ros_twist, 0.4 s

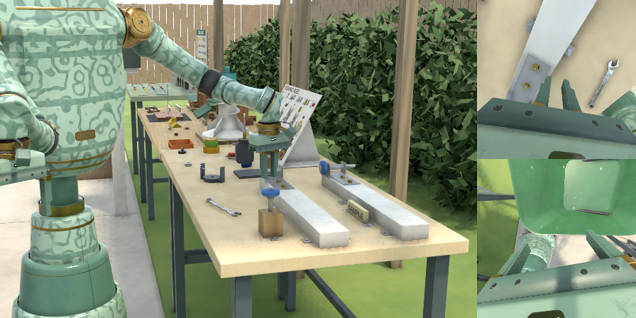R 429 -339 155, 0 0 -100, 0 -100 0, 110. L 409 439 89, 1 2 -100, -27 -96 -2, 22. Base. Camera 1473 -839 511, -66 72 -22, 73 68 0

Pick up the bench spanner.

right_twist: {linear: {x: 0.000, y: 0.000, z: 0.000}, angular: {x: 0.00, y: 0.00, z: 0.00}}
right_gripper: {position: 0.110}
left_twist: {linear: {x: -0.110, y: -0.234, z: -0.041}, angular: {x: -0.01, y: 0.01, z: 0.02}}
left_gripper: {position: 0.022}
cmd_vel: {linear: {x: 0.000, y: 0.000}, angular: {z: 0.000}}
